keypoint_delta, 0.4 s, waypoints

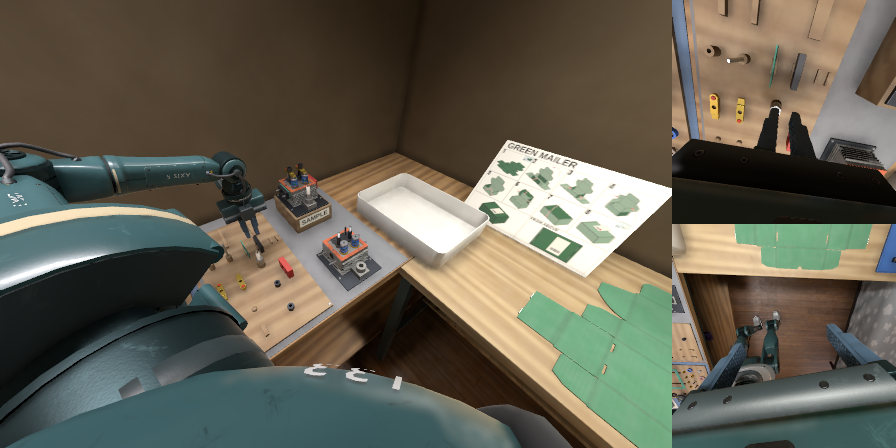R 453 88 -8, 0 100 0, 79 0 -62, 110. L -249 460 477, 0 100 1, 80 -1 60, 16. Base. Head 38 42. Camera 581, 0 67 74, 100 0 0

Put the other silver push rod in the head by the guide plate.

R500500500 L403515487500500499500499499 B500500500 E499500
